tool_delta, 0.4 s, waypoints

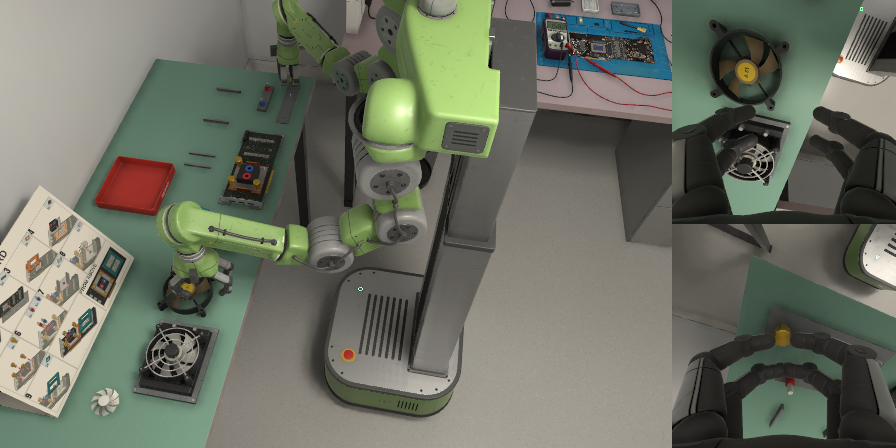R -156 1264 1456, -7 100 -2, 21 0 -98, 14, tips 18 -16 131, 18 14 131, -18 5 131, -18 -6 131. L -301 1180 660, 0 100 0, 100 0 6, 61, tips 18 38 141, 18 -38 140, -18 -39 140, -18 39 140. Base. Camera 1295, 0 82 58, 100 0 0

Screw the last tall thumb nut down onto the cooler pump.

R495509461500500490486t500509495i500487493m500488493r500511493 L500500500500500500499t500500500i500500500m500500500r500500500
